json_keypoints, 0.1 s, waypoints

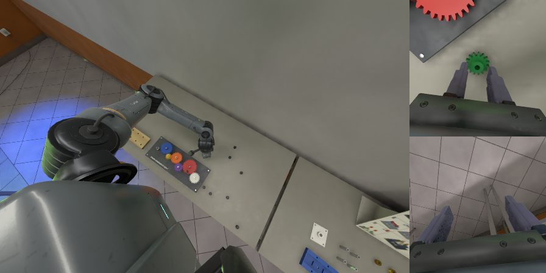R 20 -440 95, 0 0 -100, 0 100 0, 94. L 326 222 48, 0 0 -100, 41 91 0, 36. Base. Head 54 69. Camera 193 45 929, 21 29 -93, 81 -59 0
{"right": {"points": [20.2, -440.4, 215.3, 20.2, -497.4, 95.3, 20.3, -383.4, 95.3]}, "left": {"points": [326.1, 222.3, 168.1, 337.4, 247.3, 48.0, 314.4, 196.7, 48.2]}, "base": [0.0, 0.0, 0.000], "head": [0.944, 1.201]}

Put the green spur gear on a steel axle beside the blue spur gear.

{"right": {"points": [20.2, -440.3, 215.1, 20.2, -497.3, 95.1, 20.2, -383.3, 95.1]}, "left": {"points": [325.8, 222.6, 165.2, 337.5, 247.4, 45.2, 313.9, 197.1, 45.3]}, "base": [0.6, 0.3, 0.001], "head": [0.941, 1.201]}
